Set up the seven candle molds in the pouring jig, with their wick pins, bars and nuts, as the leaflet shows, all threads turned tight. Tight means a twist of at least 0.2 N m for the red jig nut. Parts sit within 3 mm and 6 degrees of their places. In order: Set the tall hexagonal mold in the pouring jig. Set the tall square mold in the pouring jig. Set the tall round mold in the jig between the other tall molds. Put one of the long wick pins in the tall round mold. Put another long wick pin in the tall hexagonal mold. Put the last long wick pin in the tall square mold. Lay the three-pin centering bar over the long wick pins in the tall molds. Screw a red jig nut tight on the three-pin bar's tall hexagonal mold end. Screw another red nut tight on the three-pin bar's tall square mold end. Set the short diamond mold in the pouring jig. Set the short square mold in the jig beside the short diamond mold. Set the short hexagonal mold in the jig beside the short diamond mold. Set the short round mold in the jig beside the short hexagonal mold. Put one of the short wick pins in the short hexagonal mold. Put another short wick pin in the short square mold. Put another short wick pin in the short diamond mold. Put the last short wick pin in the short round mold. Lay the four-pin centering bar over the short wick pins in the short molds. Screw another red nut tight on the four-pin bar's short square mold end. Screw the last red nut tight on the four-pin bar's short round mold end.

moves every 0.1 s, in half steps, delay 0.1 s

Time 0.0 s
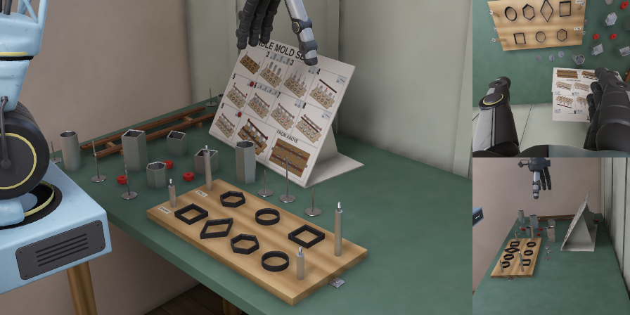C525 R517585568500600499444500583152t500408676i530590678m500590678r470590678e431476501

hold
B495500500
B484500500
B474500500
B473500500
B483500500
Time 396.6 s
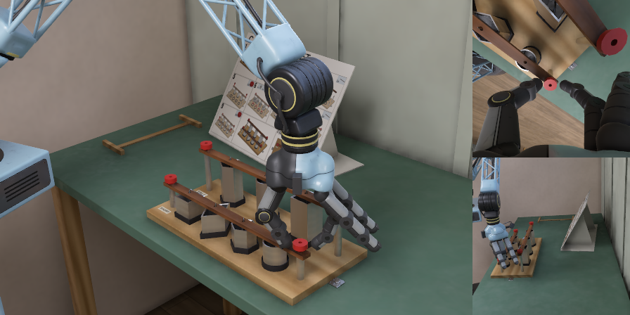C525 R518650490500600500599500489033t500471676i530621660m500527678r470623658e448508548

hold
Ri500503497
Rt500502500i500505496m500499500
R499502501500502500500t500505500m500496500
R499502501500504500500
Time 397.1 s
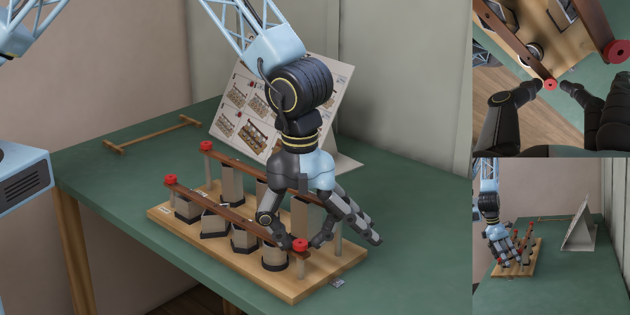C525 R518650490500600500600500497032t500471676i530620661m500527678r470623658e448507546

R497500500500506500500t500505500m500496500e503506511
R500500500500506500500t500499500m500496501e503506511
R501500501500506500500t500501500m500500501r500501499e503504506
R500500500500506500500t500507498i500500499m500492497r500499500
R500500500500506500500t500514496i500496503m500483493r500496503
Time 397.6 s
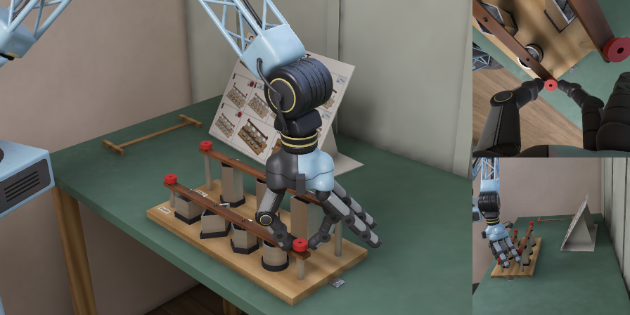C525 R518650491500600500600500492025t500474676i530623659m500522678r470623658e448508548

R500500500500514500500t500517494i500493506m500477490r500493505
R500500500500546500500i500493505m500479491r500494505
R500500500500580500500t500516494i500495504m500479491r500496503
R500498500500596500500i500495503m500479492r500498502
R499498499501600501500i500494504r500498501e515532549
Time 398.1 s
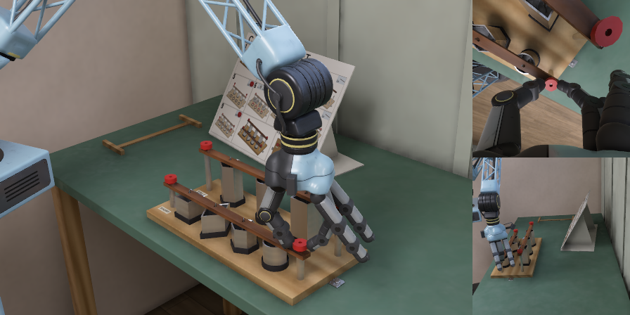C525 R518651490500600500592500460020t500477676i530612667m500520677r470611668e449510552

R499500499501598501500m500480492
R500500500500596500500t500514495i500494504r500497502
R499498499500594500500m500481492r500495503
R499500499500594500500i500497501e513536542
R499500499500594500500i500499500m500481493r500498501
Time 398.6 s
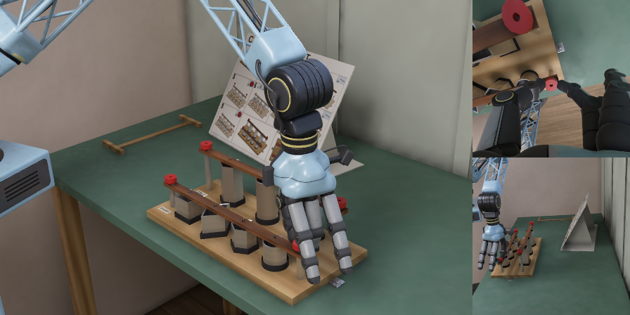C525 R518650490500600500526500403020t500477676i530604672m500520677r470607671e453519564

R499498499500594500500i500499500r500498501e513540539
R499498499501592501500i500496502r500497501
R497500500501590501500
R497500500500590500500i500496502r500497501e511538532
R497500500500590500500i500497501r500496502
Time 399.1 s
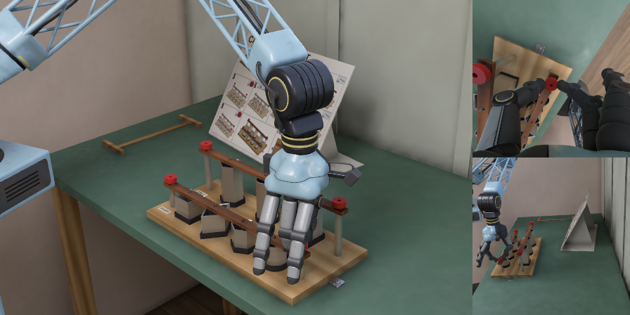C525 R518650490500600500444500417020t500477676i530600674m500520677r470601674e456528573

R499500501500590500500t500513495i500497501m500482493r500495502e510538528
R497498500501588499500i500497501
R499498501501588499500r500497501e510536522
R499500501501588501500
R499500501501586501500e510538522
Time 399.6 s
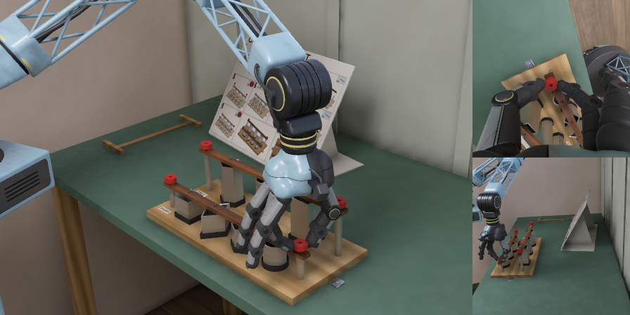C525 R517650490500600500401500484020t500477676i530595676m500520677r470595676e459538581

R499498501500586500500
R499498501500588500500
R499500501500584500500e506532517
R499500501500554500500
R499498501500520500500
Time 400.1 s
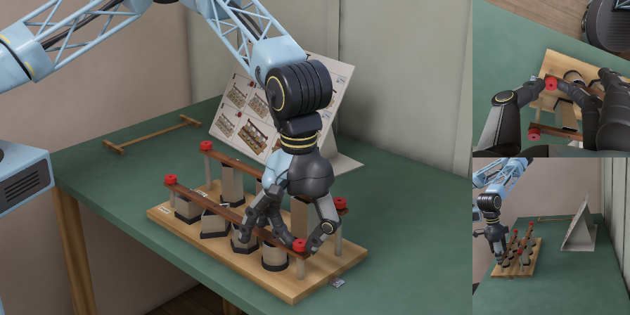C525 R517650490500600500420500560020t500477676i530595676m500520677r470595676e461547586

hold
hold
Rt500511496m500486495
R500498500500496500500t500504499m500494499
R499498501500494500500t500499500m500501500
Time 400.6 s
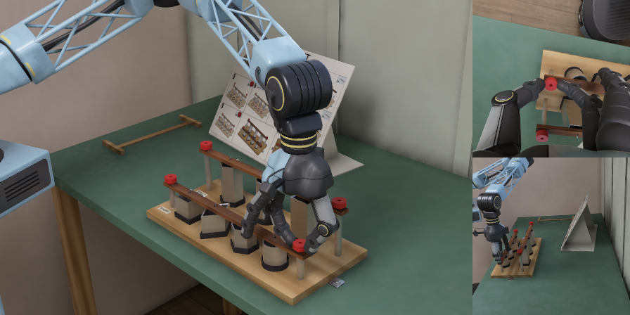C525 R517650490500600500425500567021t500476676i530595676m500520677r470595676e461548586

R499498501500486500500
R500500500500460500500t500499500e497488494
R500500500500430500500m500501500
R500498500500416500500t500498500m500503500e492468485
R500498500499412499500t500496500m500504500
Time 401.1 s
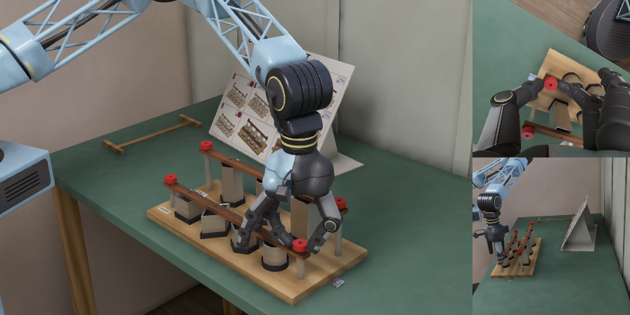C525 R517650490500600500406500535025t500474676i530595676m500522678r470595676e460545585

R499500499499412499500t500496499m500503500e492468482
R499498499500412500500t500498499i500508496r500509496
R500498497500414500500t500499500i500518490m500501500r500517491
R500498500500412500500i500520488m500501500r500517490e492466476
R500500500499412499500i500518488m500501500r500516489
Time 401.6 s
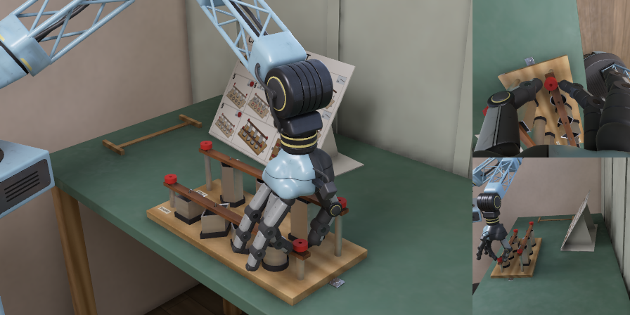C525 R517650490500600500410500457032t500471676i530607670m500526678r470606670e458535579

R500500500499410499500i500513490r500514489
R500498500500410500500r500511492e489464471
R500498500500410500500i500505496m500501500r500507495
R500500500500410500500
R500498500500408500500e489464468
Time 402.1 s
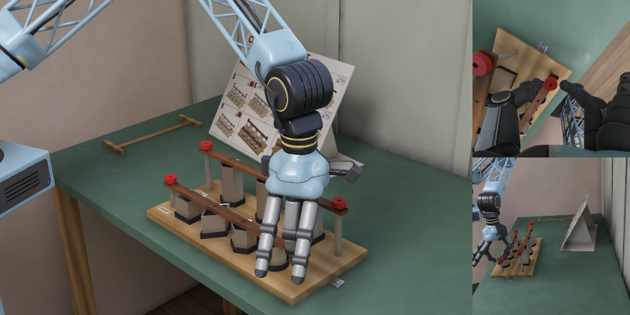C525 R518650490500600500471500404033t500470676i530624657m500527678r470625657e456526571

R500498500499406499500r500500499
R501500501499406499500
R500500500500406500500r500503497
R500498500500406500500r500503497e488470462
R500498500499406499500r500503497
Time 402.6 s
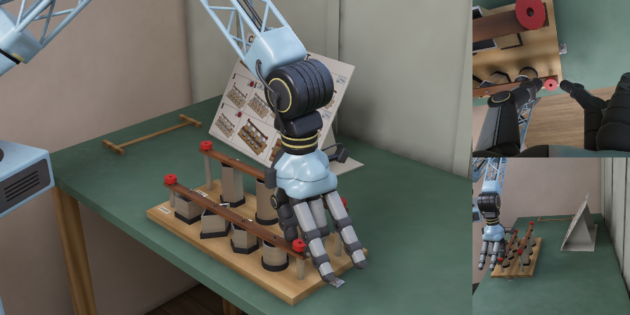C525 R518650490500600500554500416033t500470676i530625657m500527678r470621660e452517561

R499498501499406499500r500503497
R500498500500404500500r500503497
R500498500500404500500r500503497
R499500501500430500500
R500500500500470500500r500506495
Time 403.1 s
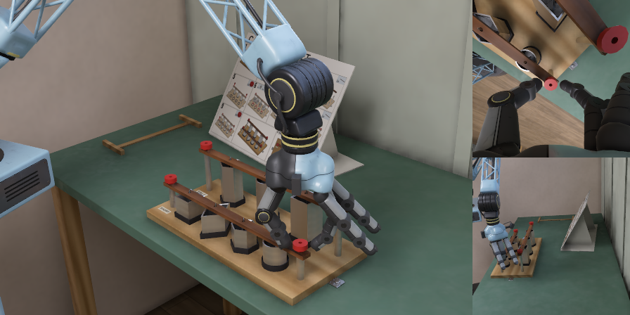C525 R518650490500600500599500487033t500470676i530625657m500527678r470618663e449509549

Re502504507
Rr500505496
R499498501500500500500r500503497
hold
R500500500t500501500
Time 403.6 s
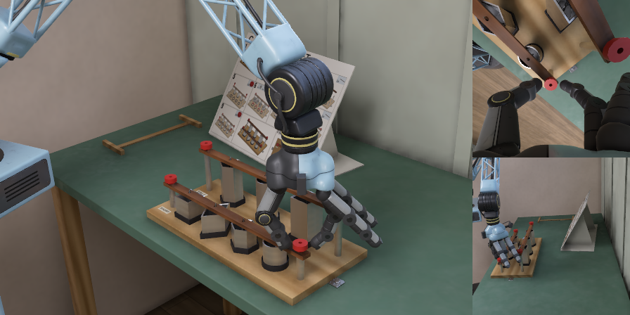C525 R518650490500600500600500494033t500470676i530625657m500527678r470624658e448508548

R500502500500502500500t500504500m500496500
R499502499500504500500t500505500
R499500499500506500500t500505500m500496500
R499500499500506500500t500505500m500496500
R500500500500506500500t500501500m500499500
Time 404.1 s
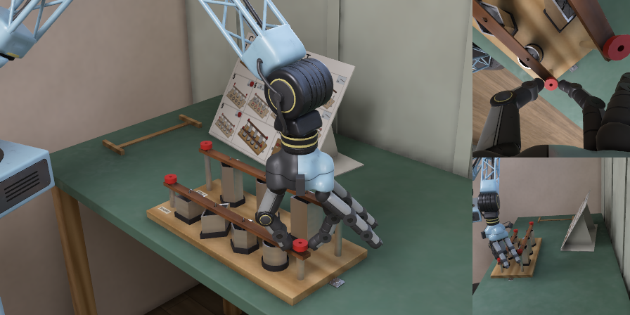C525 R518650490500600500600500491025t500475676i530625657m500523678r470625657e449509549

R500500500500506500500t500507498i500498502m500490497r500496503
R500500500500506500500t500513495i500494505m500481493r500493506
R500500500500506500500t500516493i500491508m500477490r500492506
R500500500500532500500t500515494i500492507m500478491r500492506
R501498499500568500500t500516494i500492506m500477491r500492506
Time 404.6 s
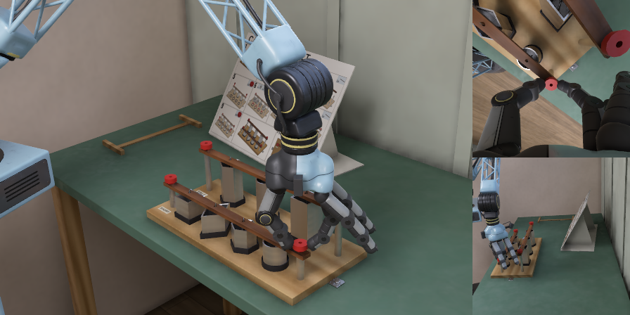C525 R518651490500600500599500484021t500477675i530618663m500521677r470617663e449509549

R501498499500592500500i500492506r500492505
R501498499500598500500r500492505e515532549
R500498500500598500500i500498501r500492505
R500498500500596500500r500492505
R500498497500594500500r500492505
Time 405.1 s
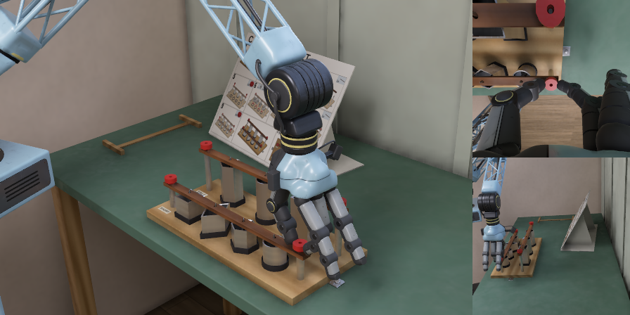C525 R518650490500600500554500416021t500476675i530608670m500521677r470605671e452515560

R500500497500592500500i500497502r500491504e513538542
R500500500500592500500i500495503r500493503
R499498499501592501500
R499500499501592501500e514538535
R499500499500590500500
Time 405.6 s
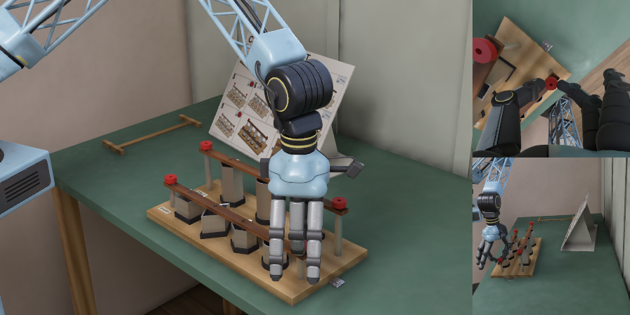C525 R517650490500600500472500404021t500476676i530603673m500520677r470595676e455524570

R500500500500588500500i500498501m500479492e512538535
R499500499500590500500
R499500499500590500500
R499498499500590500500t500515495i500498501m500480492e508538526
R499500499501588499500
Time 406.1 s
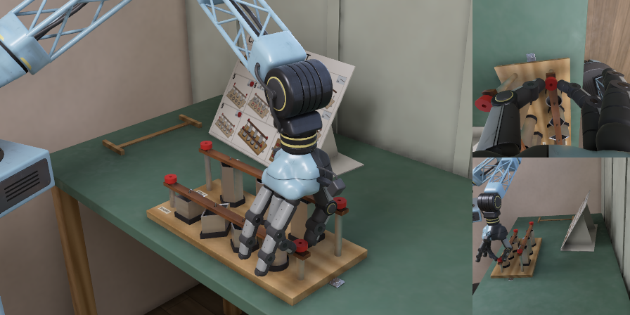C525 R517650490500600500411500455021t500476676i530601674m500520677r470595676e458534578

R500500500501588501500e510538522
R500498500501586501500i500499500
R500500500500586500500t500514495i500499500e508536521
R497500500500586500500i500498500m500480492
R499500499500586500500i500497501e508534518
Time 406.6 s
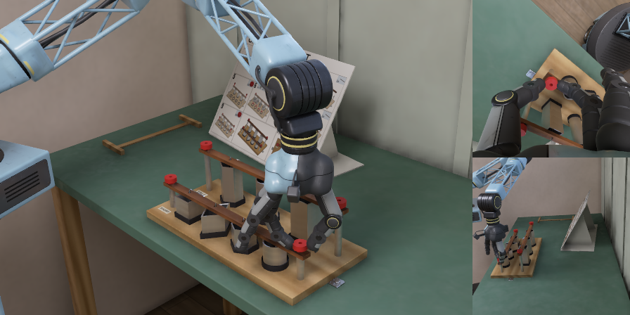C525 R517650490500600500406500533021t500477676i530599675m500521677r470595676e460543584

R500500500500564500500i500496502m500481493
R499500501500530500500
hold
hold
R497498500500496500500t500509497m500487495
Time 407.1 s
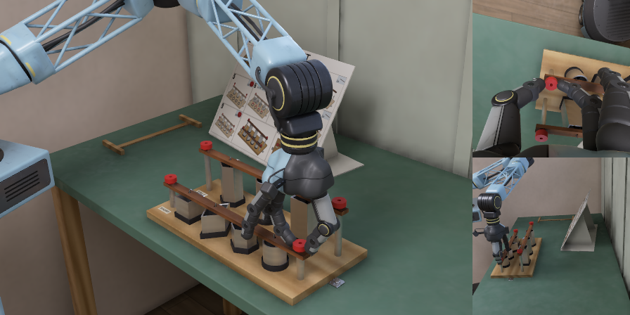C525 R518650490500600500424500565021t500477676i530595676m500521677r470595676e461548587

R499498499500494500500t500503499m500496499
R499498499500494500500t500499500m500501500
R500498500500490500500
R497498500500462500500t500499500e497488494
R499498499500430500500m500501500
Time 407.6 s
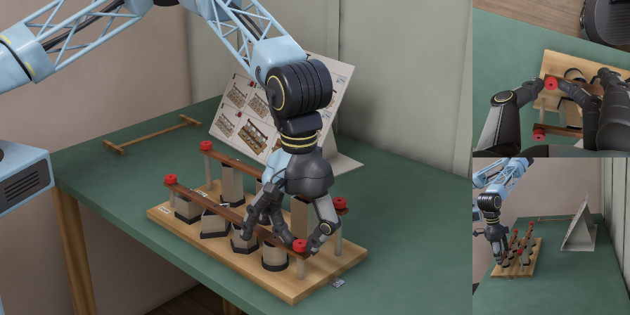C525 R517650490500600500419500559025t500475676i530595677m500523678r470595676e461548586

R499500499500414500500t500497500m500503500e494470483
R500500500500412500500t500497500
R500500500499414499500i500510495r500510495
R500498500499414499500i500517491m500502500r500516491e491466481
R499498499500412500500i500517490r500517490
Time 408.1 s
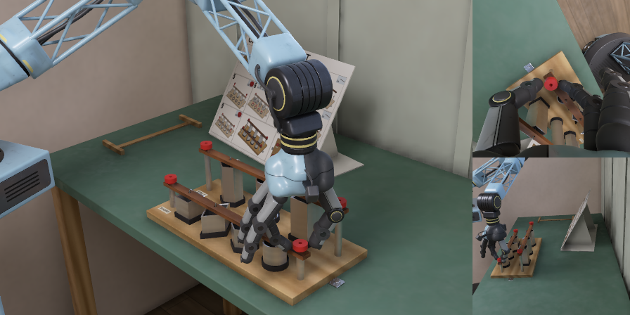C525 R517650490500600500401500486031t500471676i530600674m500525678r470600673e459539581

R500498500500412500500i500515490r500515490e493468478
R500498497499412499500i500512491r500511492
R500500500499410499500i500511491r500509494
R500500500500410500500r500506495
R500498500500410500500r500505496e490466469
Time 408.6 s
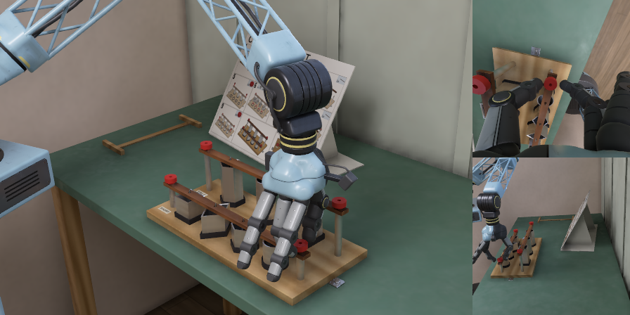C525 R517650490500600500443500418032t500471676i530622660m500527678r470622660e457530575

R500498500499410499500
R501498501499408499500i500501499r500505496
R500498500500406500500
R499498499499406501500r500502498e490470464
R500500500500406500500
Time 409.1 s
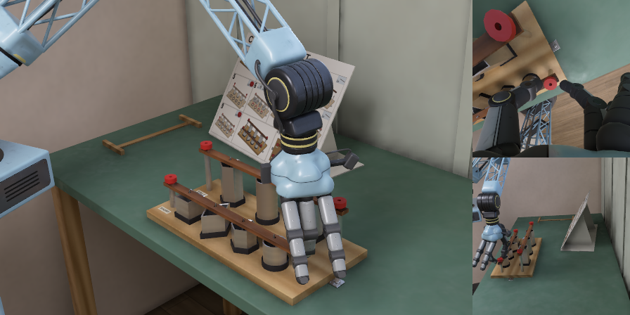C525 R518650490500600500525500403032t500471676i530624657m500527678r470625657e454520565

R501500501500406500500
R501498499499406499500e487470461
R499498501499406499500
R499500501500406500500
R500500500500406500500
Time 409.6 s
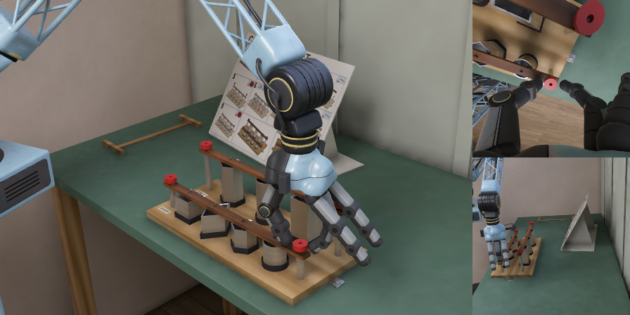C525 R518650490500600500590500456032t500471676i530625657m500527678r470625657e450512555

R500500500500430500500
hold
R499500501500494500500
R500500500
hold
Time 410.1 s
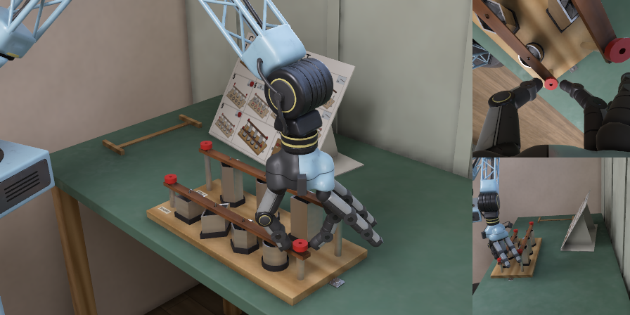C525 R518650490500600500600500495032t500471676i530625657m500527678r470625657e448508548

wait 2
R501500501500502500500t500503500m500498500
R501500501500504500500t500506500m500495500
R500500500500506500500e503506511
R500500500500506500500t500505500m500495500e503506511
R500500500500506500500t500503499m500498499r500499500e502504507
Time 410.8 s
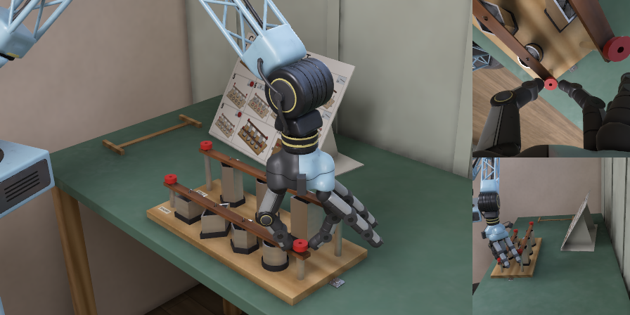C525 R518650490500600500600500492025t500475676i530625657m500523678r470625657e449509549

R501500499500506500500t500507497i500495504m500492497r500495504e500502503
R500500500500506500500t500511496i500493506m500486495r500493506e501500501
R500500500500512500500t500512495i500492506m500485494r500492506
R500500500500542500500t500513495i500492506m500483493r500492506
R500500500500576500500i500492506r500492506
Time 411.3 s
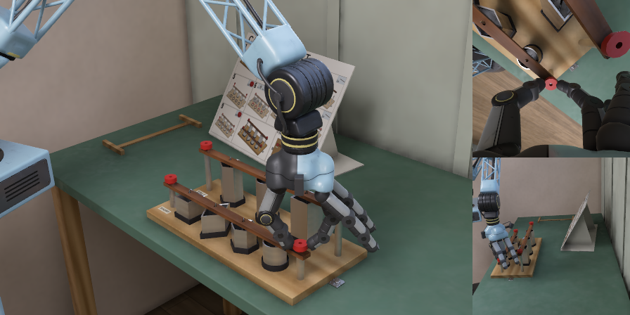C525 R518650490500600500599500485020t500477676i530618662m500520677r470618662e449509550

R500500500500594500500t500514495i500492505m500482493r500492505
R500500500500596500500i500492505m500481493r500492505e514534547
R500498500500596500500i500492505r500492505
R500500500500594500500i500492505r500492505
R500500500500594500500i500492505m500482493r500492504e515534540
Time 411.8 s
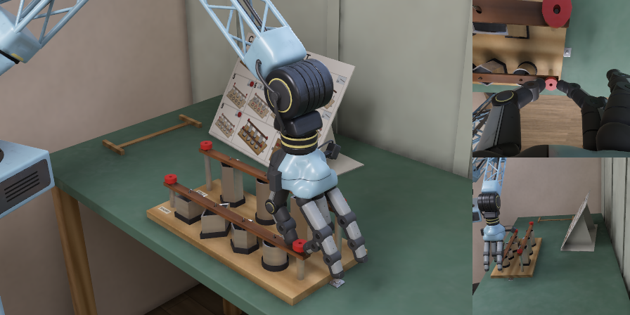C525 R518650490500600500559500419019t500477675i530606670m500520677r470606670e452516560

R500500500500592500500t500513495i500492504r500492504
R500500500500592500500e513538539
R499500499501592499500
R500500500500592500500t500512495i500497501m500483493r500498501e513540536
R500500500501592501500
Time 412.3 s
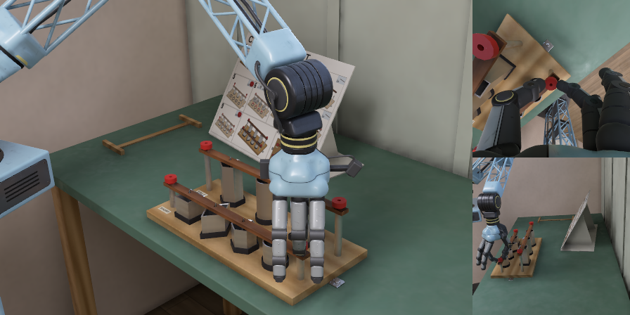C525 R517650490500600500478500403019t500477675i530596675m500520677r470596676e455525571

R500500500501590501500e513540531
R499500499500590500500
R500500500500590500500t500513495m500481492
R500498500500588500500e510536525
R500500500500588500500t500514495m500480492
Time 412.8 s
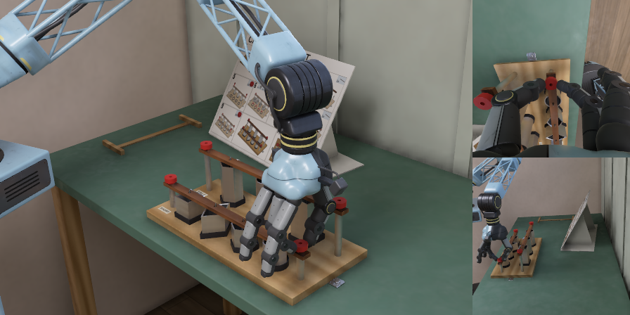C525 R517650490500600500413500451019t500477675i530594676m500520677r470595676e458535579

R500500500500588500500e508538524
R500498500501588499500
R500500500501588499500e509538519
R500498500501588501500
R500500500501578501500
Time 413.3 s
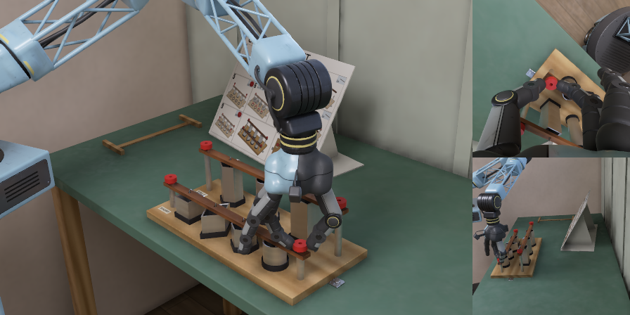C525 R517650490500600500405500530019t500477675i530594676m500520677r470595676e460544585

R500500500500546500500
R499498501500516500500
hold
Rt500513495m500481492
hold
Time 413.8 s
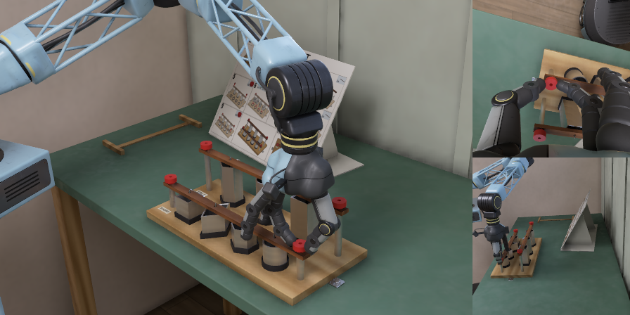C525 R517650490500600500422500563019t500477675i530594676m500520677r470595676e461548586

Rm500482493
R500498500500498500500t500506498m500491497
R500498500500496500500t500499500m500499500
R499498501500496500500m500501500
R499498501500494500500e499502504
R500498500500474500500t500500499m500501500e499496499
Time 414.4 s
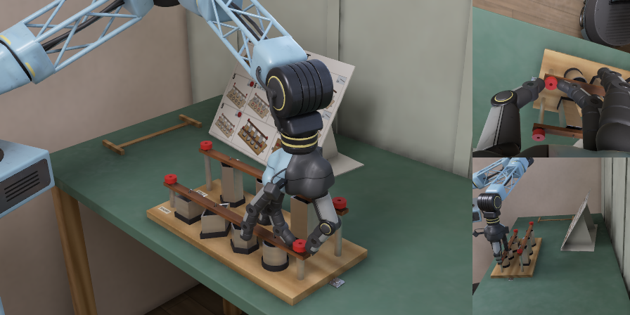C525 R517650490500600500421500561022t500475676i530594676m500521677r470595676e461548586

R500500500500442500500t500499500m500501500
R499498499499420499500t500497500m500503500e492468485
R499498499499414499500t500497500
R500500500500414500500e492468482
R500500497500412500500i500514493m500502500r500513493
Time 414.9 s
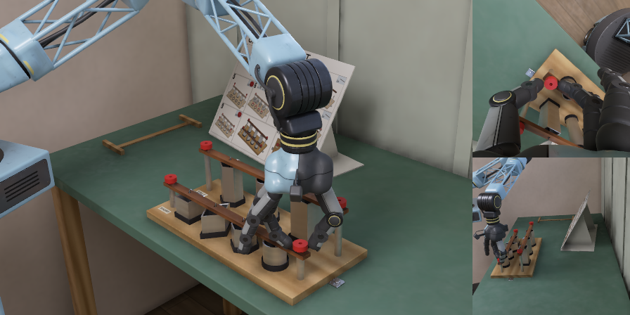C525 R517650491500600500401500513028t500473676i530594676m500524677r470595676e460542584

R500498497500412500500t500499500i500520489r500520489e492466479
R500496500499412499500i500520488r500520488
R500500500499410499500i500515489m500501500r500516489
R500500500500410500500i500511491r500510492e492464474
R499498499500410500500i500508494r500507494
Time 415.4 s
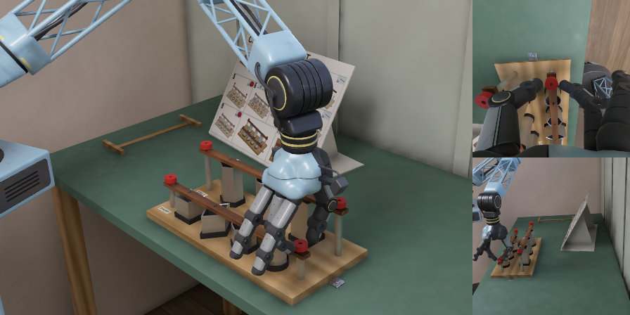C525 R518650490500600500423500437031t500471676i530616664m500526678r470617663e457533577

R501498501500410500500i500505496
R500500500500410500500r500502498e489468471
R500500500499410499500
R501500501499408499500r500501499
R499496499499408499500i500503497
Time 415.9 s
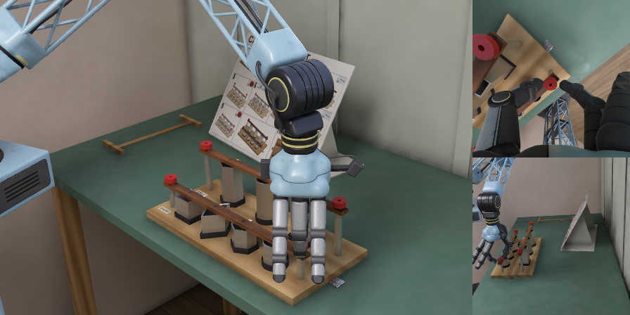C525 R518650490500600500495500400032t500471676i530621660m500526678r470624657e455524569

R499498499500408500500i500503497e490468464
R500498500500406500500
R501500501499404501500i500503497
R501500499499404499500i500503497
R499500501500404500500i500503497
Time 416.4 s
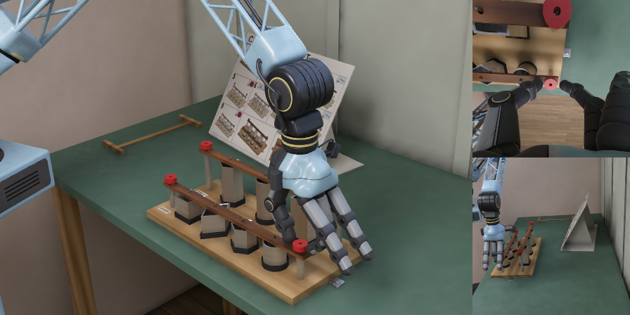C525 R518650490500600500573500432032t500471676i530619662m500526678r470625657e452515558

R499498501500404500500i500503497e485474460
R500498500499424499500i500503497
R500500500500462500500i500504496
hold
Ri500506495
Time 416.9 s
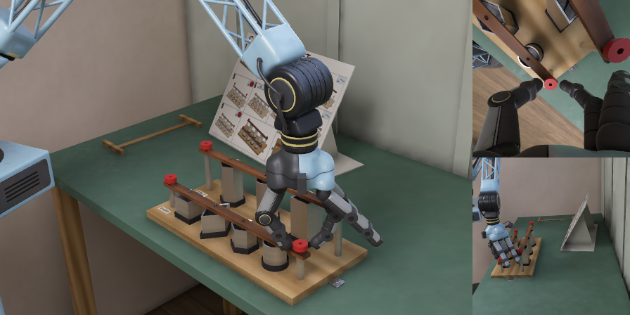C525 R518650490500600500600500495032t500471676i530615665m500526678r470625657e448509549

hold
Rt500503500i500509492m500498500
R500500500500504500500t500504500m500496500
R500500500500506500500t500504500
R500500500500506500500t500504500m500496500
